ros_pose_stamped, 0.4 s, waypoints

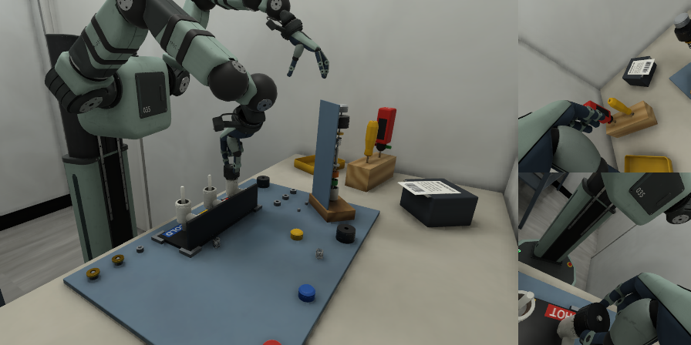R 451 -188 120, 0 1 -100, -72 69 1, 19, tips 12 17 104, 13 61 105, 5 38 53, -8 35 47. L 571 115 319, 0 0 -100, -100 0 0, 81, tips 13 10 103, 18 -89 104, 3 -89 105, -11 -90 102. Base. Camera 691 -817 352, -25 91 -34, 96 27 2
right_pose: {position: {x: 0.4507, y: -0.1881, z: 0.1196}, orientation: {x: -0.392, y: 0.920, z: 0.003, w: 0.000}}
right_gripper: {position: 0.0194}
right_thumb: {thumb_x: 0.0122, thumb_y: 0.0173, thumb_z: 0.1040}
right_index: {index_x: 0.0125, index_y: 0.0608, index_z: 0.1050}
right_middle: {middle_x: 0.0053, middle_y: 0.0378, middle_z: 0.0528}
right_ring: {ring_x: -0.0081, ring_y: 0.0354, ring_z: 0.0468}
left_pose: {position: {x: 0.5706, y: 0.1147, z: 0.3185}, orientation: {x: 0.707, y: -0.707, z: -0.001, w: 0.001}}
left_gripper: {position: 0.0806}
left_thumb: {thumb_x: 0.0126, thumb_y: 0.0103, thumb_z: 0.1033}
left_index: {index_x: 0.0178, index_y: -0.0890, index_z: 0.1043}
left_middle: {middle_x: 0.0033, middle_y: -0.0895, middle_z: 0.1053}
left_ring: {ring_x: -0.0106, ring_y: -0.0901, ring_z: 0.1021}
base: {forward: 0.0000, left: 0.0000, turn_left: 0.000}

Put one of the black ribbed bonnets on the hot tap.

right_pose: {position: {x: 0.4506, y: -0.1877, z: 0.1101}, orientation: {x: -0.391, y: 0.920, z: 0.003, w: 0.000}}
right_gripper: {position: 0.0043}
right_thumb: {thumb_x: 0.0136, thumb_y: 0.0276, thumb_z: 0.1022}
right_index: {index_x: 0.0137, index_y: 0.0511, index_z: 0.1031}
right_middle: {middle_x: 0.0053, middle_y: 0.0373, middle_z: 0.0534}
right_ring: {ring_x: -0.0081, ring_y: 0.0350, ring_z: 0.0471}
left_pose: {position: {x: 0.5708, y: 0.1147, z: 0.3185}, orientation: {x: 0.707, y: -0.707, z: 0.000, w: 0.001}}
